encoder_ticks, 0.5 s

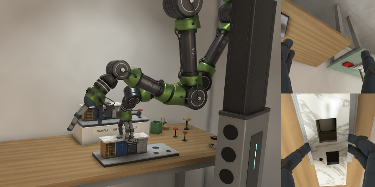R joints -58 20 66 -40 -79 -96, 411 183 111, 0 0 -100, -94 34 0, 66, tips 0 -41 145, 12 42 147, -12 42 146. L joints 66 -17 131 -6 -69 -137, 263 541 273, 40 7 -91, -17 98 0, 126, tips 0 75 145, 12 -74 147, -12 -74 147. Torso joints 837. Base. Camera -629 1223 580, 66 -73 -17, -73 -68 4
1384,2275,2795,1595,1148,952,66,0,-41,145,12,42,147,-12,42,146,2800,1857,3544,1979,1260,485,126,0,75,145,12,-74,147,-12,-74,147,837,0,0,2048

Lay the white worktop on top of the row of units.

1385,2282,2776,1596,1153,954,52,0,-35,145,12,37,146,-12,37,146,2799,1858,3543,1979,1259,485,126,0,75,145,12,-74,147,-12,-74,147,837,0,0,2048
